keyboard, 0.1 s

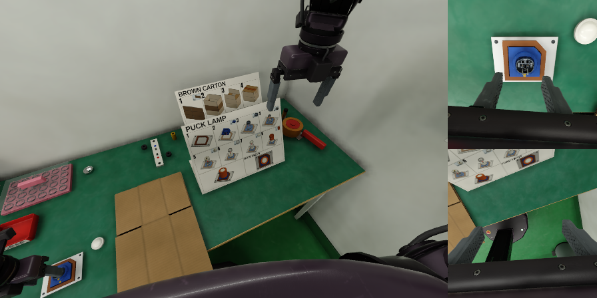R 170 253 348, 0 100 0, 99 0 16, 110. L -512 620 28, 0 100 0, 94 0 33, 54. Base. Camera 691, 0 78 63, 100 0 0

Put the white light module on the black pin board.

L> a3 r5 s5 e7
